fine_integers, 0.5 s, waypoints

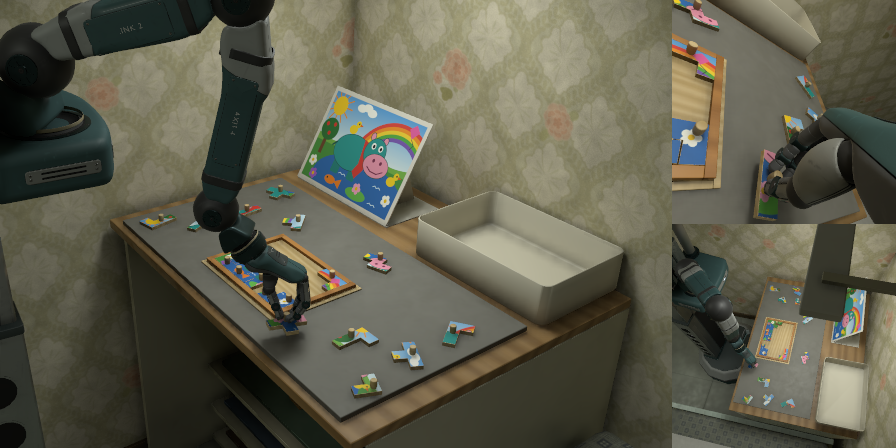R 385 -200 61, -2 -3 -100, 86 -52 0, 4, tips 15 37 125, 22 58 126, 5 54 125. Camera -152 -1271 850, 46 77 -45, 86 -50 2
38486,-20031,6135,27244,15349,-440,391,1502,3723,12474,2164,5809,12600,452,5419,12476

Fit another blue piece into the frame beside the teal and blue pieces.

41620,-7579,7781,25239,18980,179,0,1609,4228,12360,2065,5313,12401,460,5344,12434
